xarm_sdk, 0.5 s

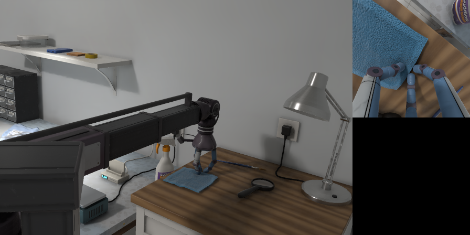R 623 -599 165, -1 1 -100, 75 -66 -1, 18, tips 0 -25 146, 12 7 147, -12 7 147. Camera -636 -247 757, 94 -18 -29, -17 -98 6
arm.set_servo_cartesian([623.3, -599.1, 164.9, -179.4, 0.0, 48.3])
arm.set_gripper_position(109)
arm.move_thumb(0.0, -24.7, 145.6)
arm.move_index(11.5, 6.6, 146.6)
arm.move_middle(-11.7, 6.7, 146.6)

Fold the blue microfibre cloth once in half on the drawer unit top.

arm.set_servo_cartesian([623.8, -599.8, 164.2, -179.7, 0.0, 48.3])
arm.set_gripper_position(53)
arm.move_thumb(0.0, -25.7, 146.2)
arm.move_index(3.8, 1.8, 146.7)
arm.move_middle(-4.0, 2.3, 146.7)
